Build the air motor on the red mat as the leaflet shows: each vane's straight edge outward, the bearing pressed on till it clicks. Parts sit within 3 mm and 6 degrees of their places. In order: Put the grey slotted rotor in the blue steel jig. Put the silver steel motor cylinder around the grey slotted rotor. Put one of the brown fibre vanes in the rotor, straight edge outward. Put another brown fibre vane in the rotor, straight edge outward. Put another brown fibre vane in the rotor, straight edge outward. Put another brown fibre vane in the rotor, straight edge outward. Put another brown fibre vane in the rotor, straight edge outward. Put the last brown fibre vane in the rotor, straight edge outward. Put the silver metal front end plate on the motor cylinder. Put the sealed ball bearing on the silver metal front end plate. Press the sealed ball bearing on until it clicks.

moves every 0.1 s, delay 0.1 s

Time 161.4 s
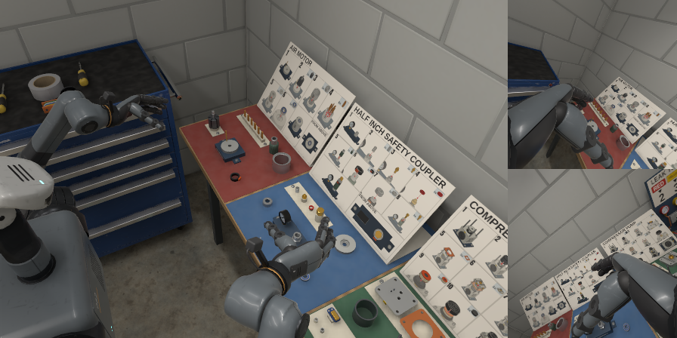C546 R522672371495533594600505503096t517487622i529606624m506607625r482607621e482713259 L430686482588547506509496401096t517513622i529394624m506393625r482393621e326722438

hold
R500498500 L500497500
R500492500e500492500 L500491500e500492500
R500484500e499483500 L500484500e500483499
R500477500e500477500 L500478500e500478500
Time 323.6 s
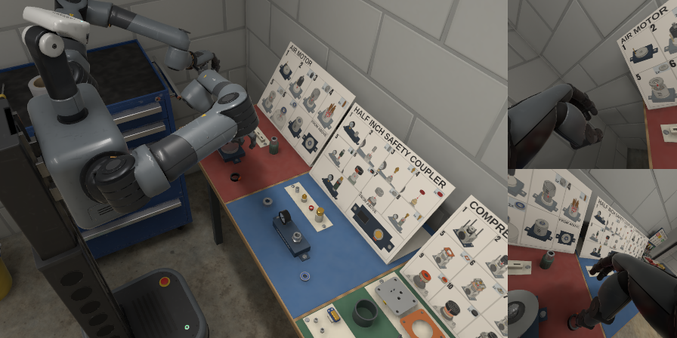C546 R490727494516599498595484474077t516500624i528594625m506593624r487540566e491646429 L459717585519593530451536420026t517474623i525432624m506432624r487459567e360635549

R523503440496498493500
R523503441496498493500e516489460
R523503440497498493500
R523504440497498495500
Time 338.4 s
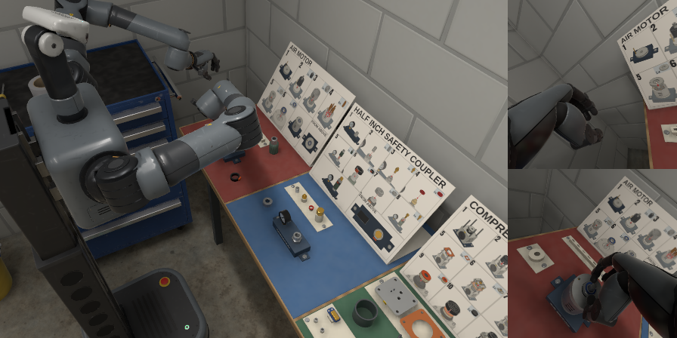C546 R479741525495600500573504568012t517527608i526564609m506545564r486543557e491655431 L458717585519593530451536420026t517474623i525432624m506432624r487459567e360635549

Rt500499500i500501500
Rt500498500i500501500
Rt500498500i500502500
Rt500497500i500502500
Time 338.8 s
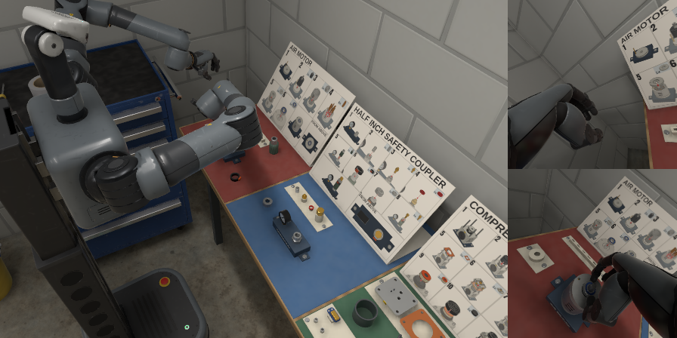C546 R479741525495600500573504568014t517525608i526566609m506545564r486543557e491655431 L458717585519593530451536420026t517474623i525432624m506432624r487459567e360635549

Ri500503500
Rt500499500i500503500m500499505r500498504
Rm500499507r500499505
R500497500m500499507r500499505
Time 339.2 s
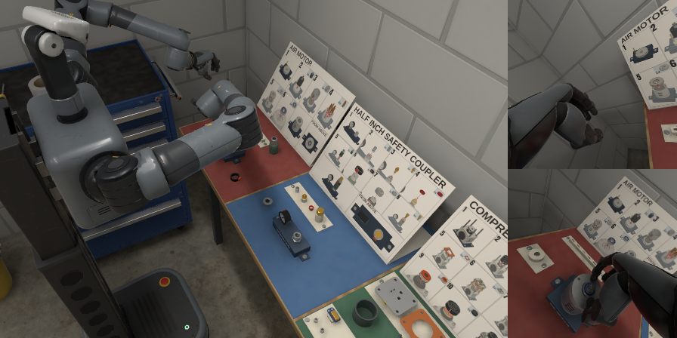C546 R479741525495600500573504568017t517523608i526569609m506544568r487542560e491655431 L458717585519593530451536420026t517474623i525432624m506432624r487459567e360635549

R500494500m500500505r500499505
R500493500m500500504r500499504
R500494499r500499503
hold
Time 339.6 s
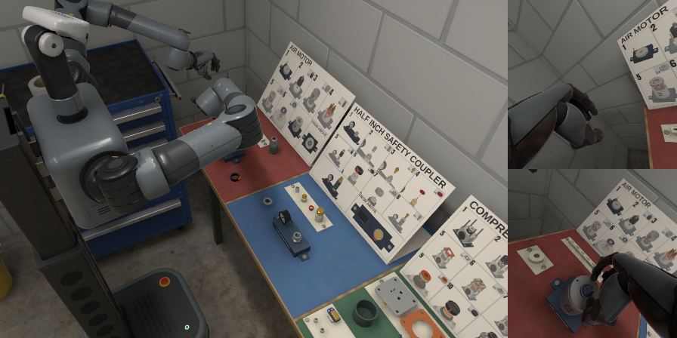C546 R479738525495600500573503568017t517523608i526570609m506543574r487541565e491654431 L458717585519593530451536420026t517474623i525432624m506432624r487459567e360635549

R500499500r500500501
Rr500500501
hold
Rt500503500i499497500
Rt500505500i499495500
Ri499495500
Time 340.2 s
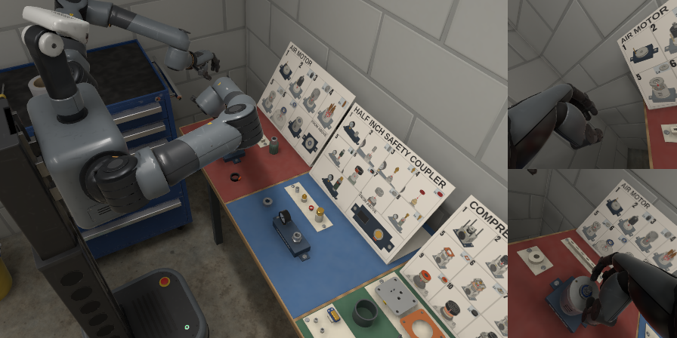C546 R479738525495600500573504568015t517524608i526568609m506543574r487540567e491654431 L458717585519593530451536420026t517474623i525432624m506432624r487459567e360635549

Ri499494500
Rt500502500
hold
Rt500502500
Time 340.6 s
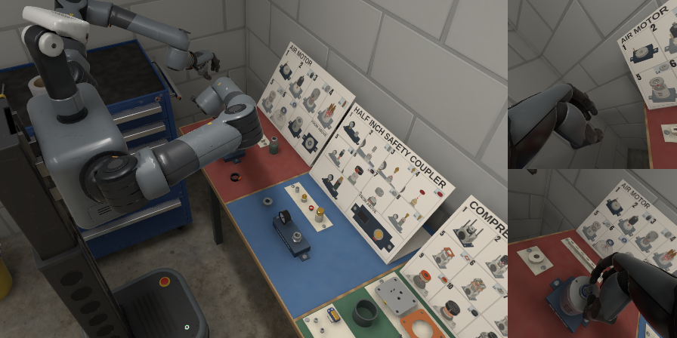C546 R479738525495600500573504568007t517529608i525561609m506543574r487540567e491654431 L458717585519593530451536420026t517474623i525432624m506432624r487459567e360635549

Rt500503500
R500502499t500501500
R499505499t501500499i500497499r500500499
R499507500t500501500i500499500r500500501
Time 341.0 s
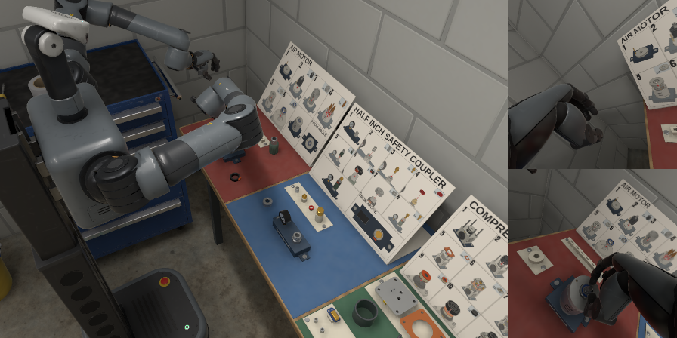C546 R479739525495600500573504568005t517530608i525560609m506543574r487540566e491654431 L458717585519593530451536420026t517474623i525432624m506432624r487459567e360635549

R500507500t500502499i500498499r500499500
R500506500t500502500i500501500r500500501
R500508500i500502501
R500510499499500501500t500501501
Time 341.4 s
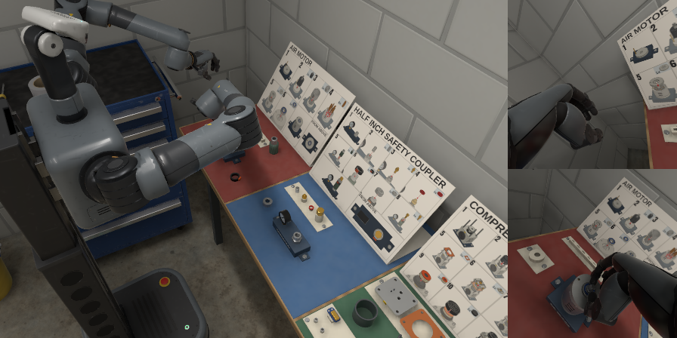C546 R479741525495600501573503568003t517532607i525559608m506543574r487540567e491655431 L458717585519593531451536420026t517474623i525432624m506432624r487459567e360635549

R500511500i500503502
R500512500t500500501i500502501r500500499
R500513500t500502500i500499500m500500499r500500498
Rt501504499i500497500m500500497r500500497
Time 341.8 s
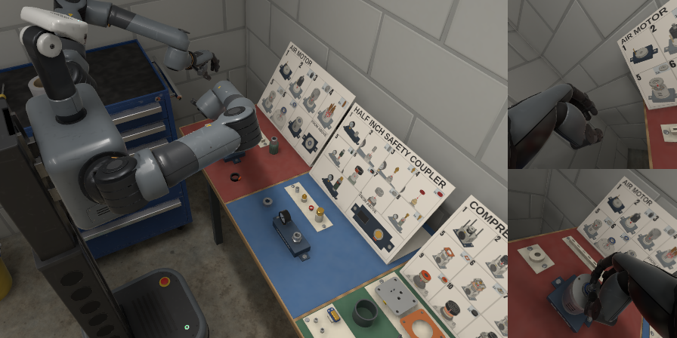C546 R479741525494600501573503568003t517532606i525559606m506543574r487540566e491656431 L458717585519593531451536420026t517474623i525432624m506432624r487459567e360635549

Rt501505499i500496500r500500497
R499512499m500500497r500500497
Rm500500497r500500497
Rm500500497r500500497
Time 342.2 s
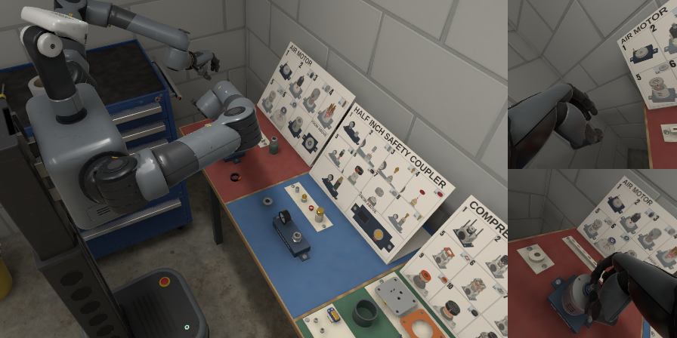C546 R479741525495600501573503568001t517533605i525557605m506544570r487540562e491656431 L458717585519593531451536420026t517474623i525432624m506432624r487459567e360635549

R501502501500500500500t501504501
R500505500499500500500t500498506i500503505m500500501r500500501
R499508499t499485512i501519513m500500504r500500504
R499506498498499500500t500477513i502527514m500500506r500500505
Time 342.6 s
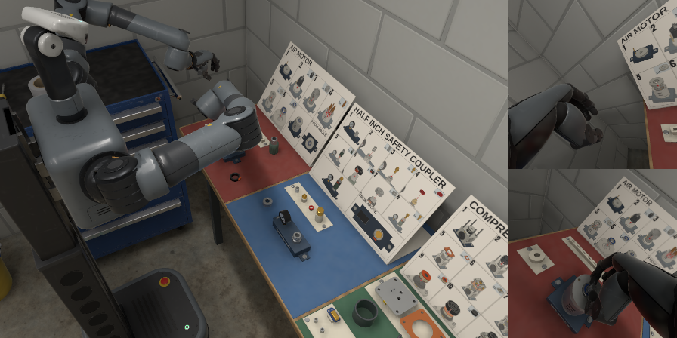C546 R479741525495600501574503568000t517534608i525557609m506543570r487540563e491656431 L458717585519593531451536420026t517474623i525432624m506432624r487459567e360635549

R499503499t500472512i503533513r500500504
R500499499t500470508i503535509
R503492499499500500500t499480503i503536506
R506483494500500499500t499494501i502522500
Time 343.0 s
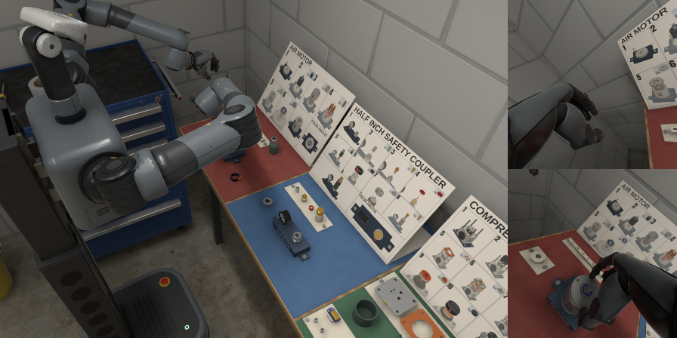C546 R479737525495600500573504568049t518503620i528593622m506543575r487540566e492653430 L458717585519593530451536420026t517474623i525432624m506432624r487459567e360635549

R507471488502500497500t499501501i500499500
R512468477504500494500t500504500i499490501
R517470469506499493500i499489501
R522475465506499492500
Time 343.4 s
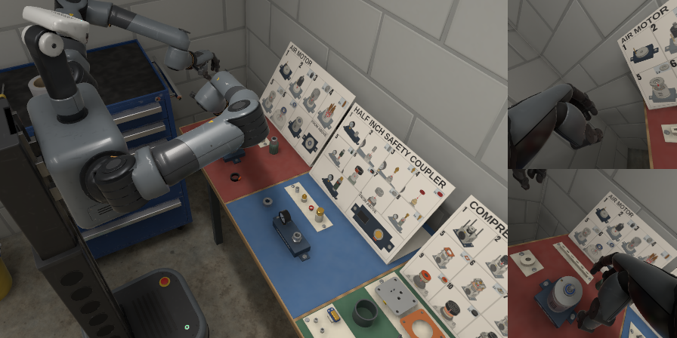C546 R484725516502600506572494569046t517504621i528590622m506544575r487540566e496643420 L458717585519593530451536420026t517474623i525432624m506432624r487459567e359635549

R524481463506499491500
R525487461507499490500
R524490460507499490500
R522493463506499491500
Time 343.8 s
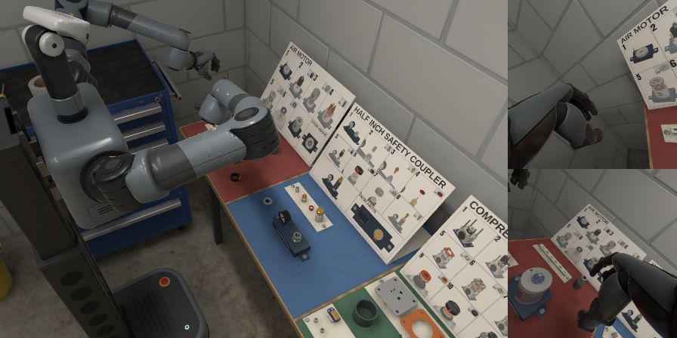C546 R495718500516597517569476568045t517505621i527588622m506544575r487540566e500637400 L458717585519593530451536420026t517474623i525432624m506432624r487459567e360635549

R519495469505499493500
R513498478503499495500
R508499487502500496500
R504500495501500498500
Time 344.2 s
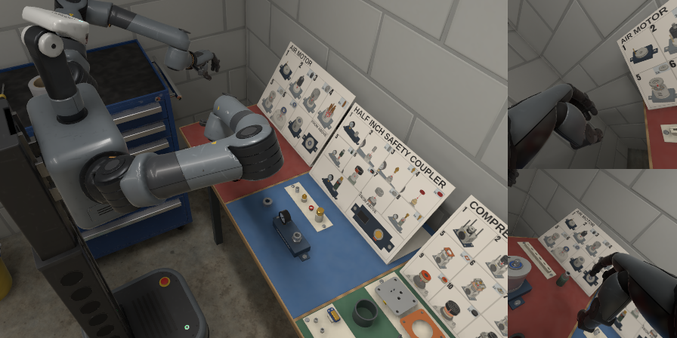C546 R502716490524594523566466567045t517505621i527588622m506544575r487540566e500636388 L458717585519593530451536420026t517474623i525432624m506432624r487459567e360635549

hold
R500500500
hold
hold
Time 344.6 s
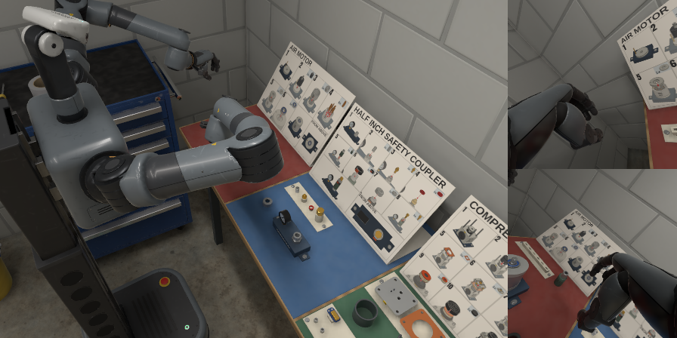C546 R502716490525594523566466567045t517505621i527588622m506544575r487540566e500636388 L458717585519593530451536420026t517474623i525432624m506432624r487459567e360635549

hold
hold
hold
hold
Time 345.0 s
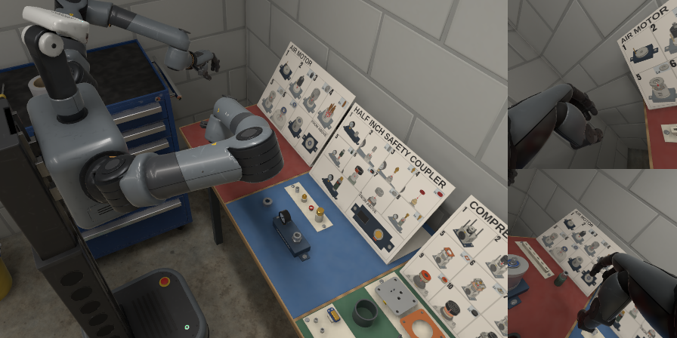C546 R502716490525594523566466567045t517505621i527588622m506544575r487540566e500636388 L458717585519593530451536420026t517474623i525432624m506432624r487459567e360635549

hold
hold
hold
hold
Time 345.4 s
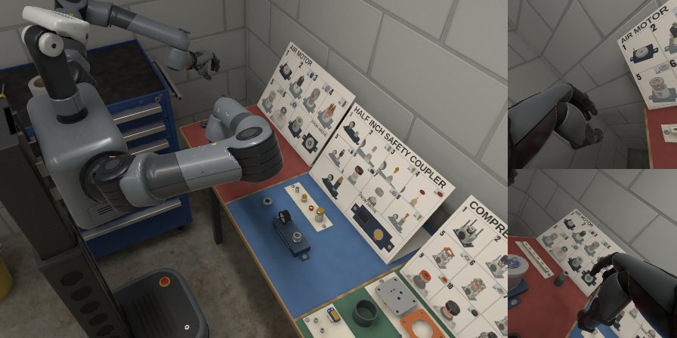C546 R502716490525594523566466567045t517505621i527588622m506544575r487540566e500636388 L458717585519593530451536420026t517474623i525432624m506432624r487459567e360635549

done
